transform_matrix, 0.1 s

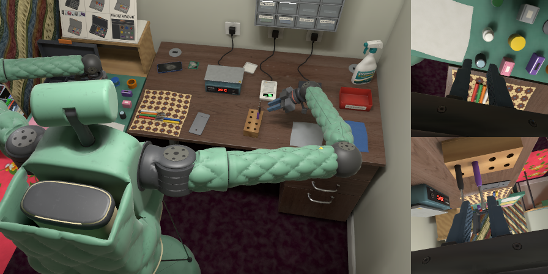R 701 -511 304, -1 78 -63, -100 -1 1, 23. L 624 288 334, 0 0 -100, 100 0 0, 23. Base. Camera -483 -491 1673, 57 15 -81, 19 -98 -5
right matrix: -0.001 -1.000 -0.009 0.701 -0.626 -0.006 0.780 -0.511 -0.780 0.007 -0.626 0.304; gripper: 0.023
left matrix: -0.004 1.000 -0.002 0.624 1.000 0.004 0.001 0.288 0.001 -0.002 -1.000 0.334; gripper: 0.023
base: 0.000 0.000 0.000

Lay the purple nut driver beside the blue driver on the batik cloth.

right matrix: 0.002 -1.000 -0.006 0.701 -0.611 -0.006 0.792 -0.507 -0.792 0.002 -0.611 0.285
